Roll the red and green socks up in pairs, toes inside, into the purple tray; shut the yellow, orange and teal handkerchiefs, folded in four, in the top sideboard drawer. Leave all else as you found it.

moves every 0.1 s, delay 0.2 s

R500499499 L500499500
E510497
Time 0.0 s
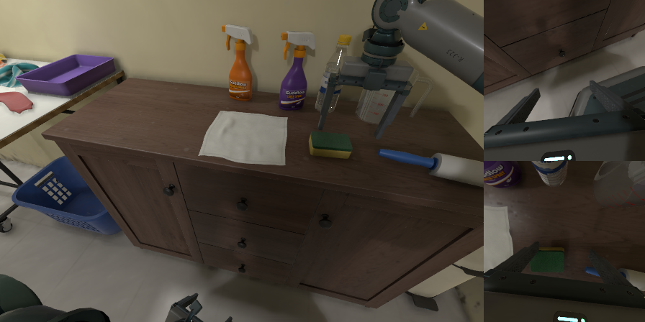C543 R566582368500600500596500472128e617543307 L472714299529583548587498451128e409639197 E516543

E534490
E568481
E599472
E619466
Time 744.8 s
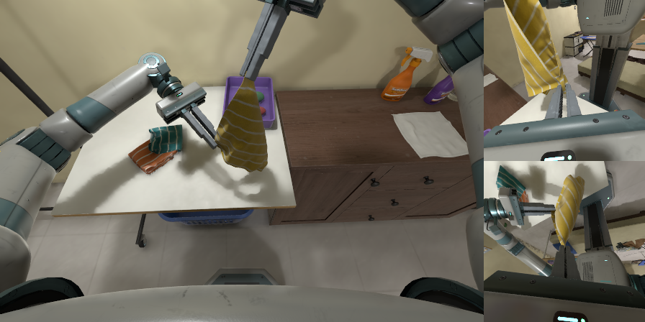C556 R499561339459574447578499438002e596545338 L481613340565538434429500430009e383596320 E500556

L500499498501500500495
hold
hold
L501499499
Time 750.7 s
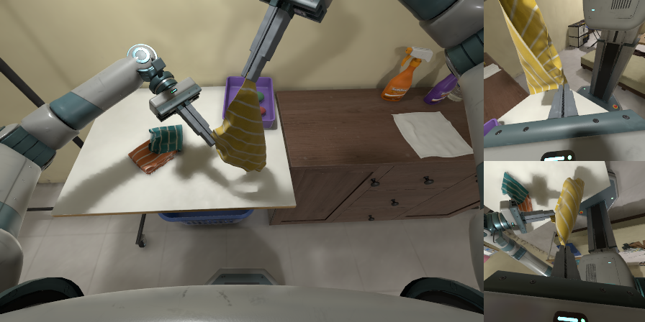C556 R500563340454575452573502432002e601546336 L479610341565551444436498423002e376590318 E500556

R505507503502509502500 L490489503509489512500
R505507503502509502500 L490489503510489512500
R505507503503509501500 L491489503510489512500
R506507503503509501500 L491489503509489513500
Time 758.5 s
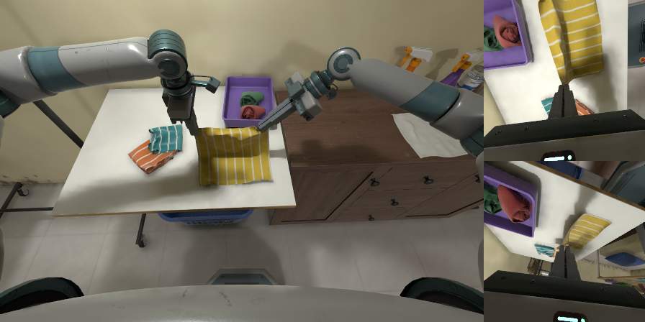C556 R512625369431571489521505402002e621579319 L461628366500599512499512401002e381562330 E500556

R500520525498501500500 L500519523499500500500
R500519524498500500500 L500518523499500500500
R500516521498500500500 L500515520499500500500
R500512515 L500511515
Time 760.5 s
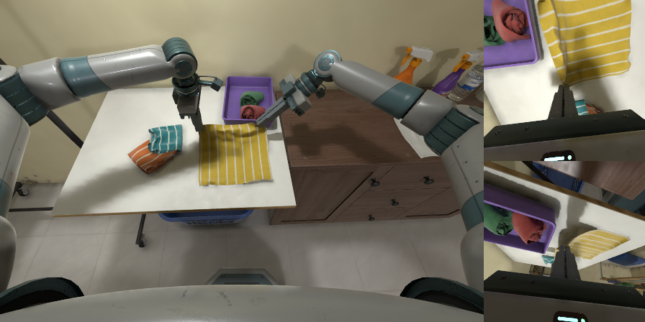C556 R512635379432572488521503402002e613583323 L461637376500599510501510401002e385566331 E500556

R503488473505499498500e519492489 L502489475504497500500
R502490473506498498500e517491490 L502492475503497500500
R502493473506498498500e516492490 L502494475503497500500
R502496472506499498500 L502496475504498501500
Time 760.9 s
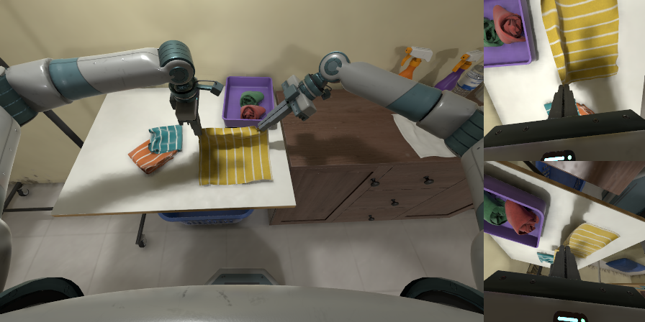C556 R513631371434574492522509403002e620580319 L462634369500599514504514401002e382566330 E500556

R502499472506499499500 L502499474505498501500
R503502472506499500500 L503502474506499501500
R502506473506499500500 L503505474506499500500
R502510473506500500500 L503508475507500500500
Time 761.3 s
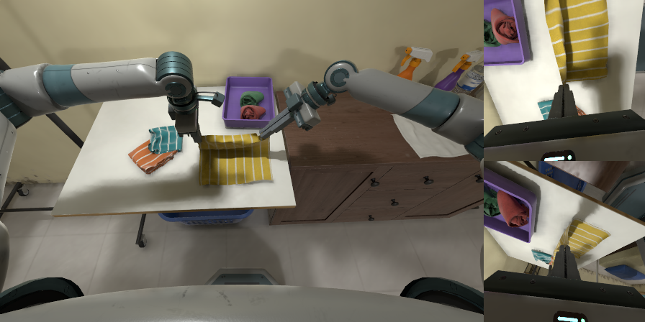C556 R514631362435576497523516404002e627579314 L462634360498598520506520402002e380567329 E500556

R502512473506500500500 L503510475507500500500
R502513473507500500500 L503511476507500501500
R502514474507500500500 L503512476507500501500
R502515475507500500500 L503512478508500501500
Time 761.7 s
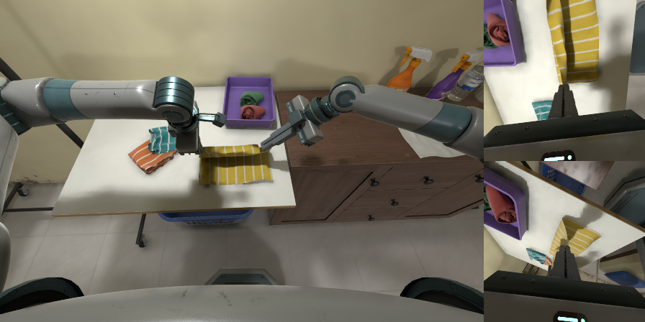C556 R514635353435576503523523406002e632581309 L463637352498596529506529404002e380571328 E500556

R502515476508500500500 L502513478508500500500e505515499
R502517477508500500500 L502515480508500500500
R501518478508500500500e509510484 L502516481507500500500
R501520480507500500500 L502517483507500501500
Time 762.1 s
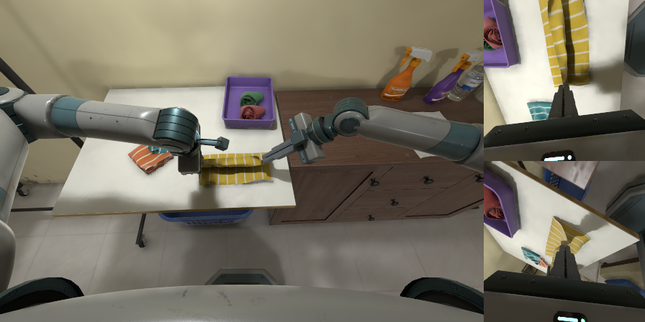C556 R515640345435576510523532408002e636585303 L464642345497592538506538408002e382576327 E500556

R501520482506500500500 L501518485506500501500
R501518486505500500500 L501517488505500501500
R501515490504500500500 L500513491504500500500
R500509494 L500508495
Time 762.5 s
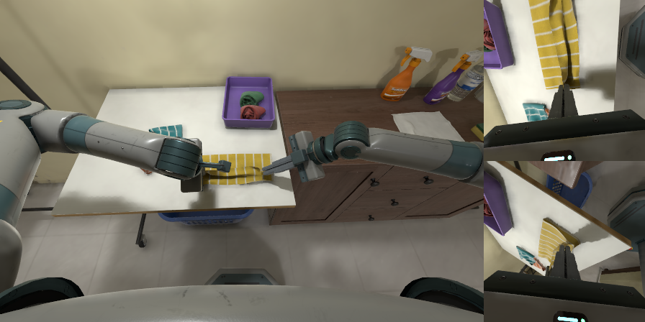C556 R516648339435575516523539411002e638589297 L465648340497589545506545411002e385583327 E500556

hold
hold
hold
hold
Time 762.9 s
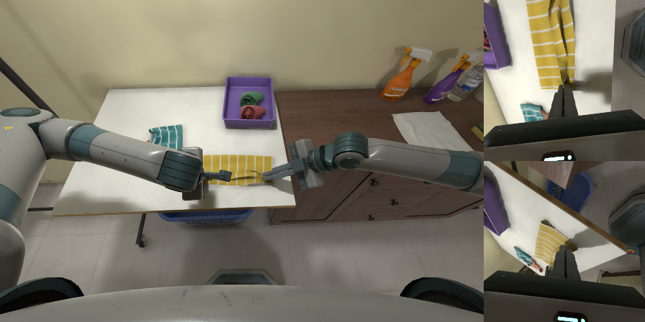C556 R516650338435574517523540412002e638590296 L465650339497588546506547412002e385586326 E500556

hold
hold
L499498499
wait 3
R499498499500500500514 L499499499500500500510
R499497498500500500520 L499498499500500500520
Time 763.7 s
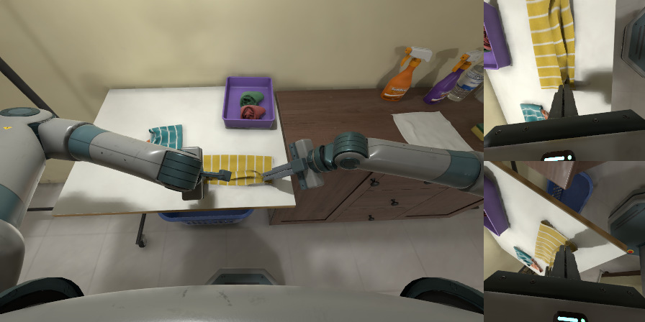C556 R516650338435574517523540412002e638590296 L465650339497588546506547412002e385586326 E500556

R499496496 L499497497
R500496494 L500496495
R501496493500500500497 L500496493499501500500
R502496492500500500503 L501496493498503500500
